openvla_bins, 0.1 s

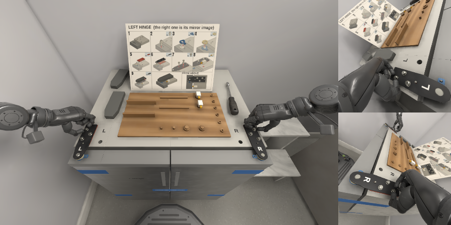R 339 67 551, -10 63 77, -96 -27 10, 7, tips 17 31 107, 18 63 108, 6 43 74, -10 40 66, -22 39 60. L -333 67 552, 7 60 80, -66 63 -41, 7, tips 17 -31 107, 18 -63 108, 6 -44 74, -10 -40 66, -21 -39 60. Base. Head 0 43. Camera 467, 0 -65 -76

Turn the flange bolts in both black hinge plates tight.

128 128 128 127 130 131 5 128 131 128 128 124 128 128 128 128 128 128 128 128 128 128 129 128 128 128 133 133 7 128 125 128 128 131 128 128 128 128 128 128 128 128 128 128 128 128 128 128 128
